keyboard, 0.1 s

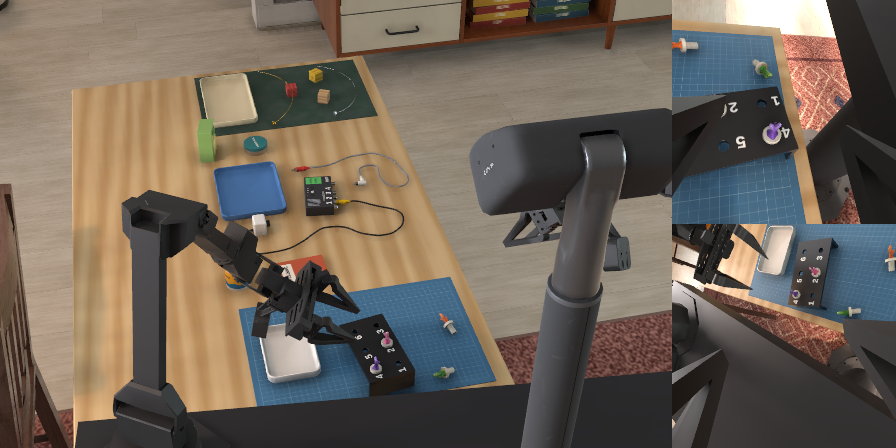R 268 978 1166, -69 72 12, 60 47 65, 66. L 6 1172 1187, 82 57 -8, -10 1 -99, 66. Camera 2050, -1 63 78, 100 1 0

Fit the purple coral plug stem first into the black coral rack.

L> a1 r1 s1
